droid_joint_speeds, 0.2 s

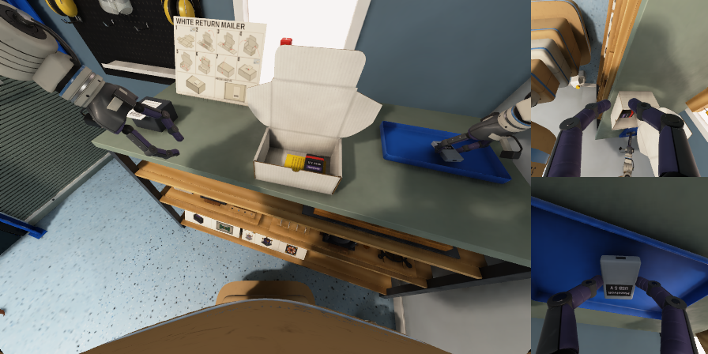R joints 110 51 -123 43 -63 23 0, 522 -590 43, 35 -1 -94, 3 100 1, 44, tips 0 -31 146, 0 30 146. L joints 132 51 -113 110 -54 32 -20, 414 205 165, 14 -51 -85, 99 1 16, 25, tips 0 21 146, 0 -20 146. Torso joints 423. Base. Head 0 52. Camera 105 -2 435, 62 0 -79, 0 -100 0

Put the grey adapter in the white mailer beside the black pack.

[0.47, 0.30, 0.23, 0.88, -0.39, -0.39, 0.04, 0.77, 0.000, 0.000, 0.000, 0.000, 0.000, 0.000, 0.00, 0.00, 0.00, 0.00, 0.00, 0.00, 0.00, 0.80, 0.000, 0.000, 0.000, 0.000, 0.000, 0.000, 0.000, 0.000, 0.000, 0.00, 0.00, 0.00]
